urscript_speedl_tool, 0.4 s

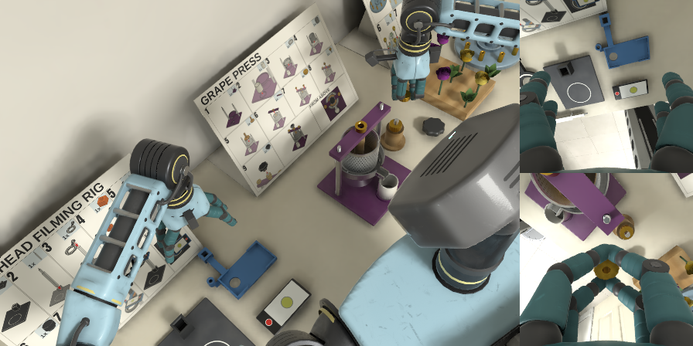R 217 782 712, 0 100 0, 0 0 100, 0, tips 20 -1 129, 19 5 131, -19 2 130, -19 -4 130. L -219 761 396, 0 100 0, 86 0 52, 112, tips 19 66 131, 19 -66 131, -19 -66 131, -19 66 131. Base. Camera 1014, -11 82 56, 99 13 0

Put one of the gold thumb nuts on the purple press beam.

speedl(in_tool([0.075, 0.009, 0.027, 0.01, -0.01, -0.44]), a=5) # right
rq_move(255) # right
set_thumb([-0.002, -0.006, 0.004]) # right
set_index([0.000, 0.005, 0.004]) # right
set_middle([0.000, 0.004, 0.004]) # right
set_ring([0.000, -0.004, 0.005]) # right
speedl(in_tool([0.001, -0.002, 0.001, 0.00, 0.00, 0.00]), a=5) # left
rq_move(0) # left
set_thumb([0.000, 0.000, 0.000]) # left
set_index([0.000, 0.000, 0.000]) # left
set_middle([0.000, 0.000, 0.000]) # left
set_ring([0.000, 0.000, 0.000]) # left
set_base([0.000, 0.000, 0.000])
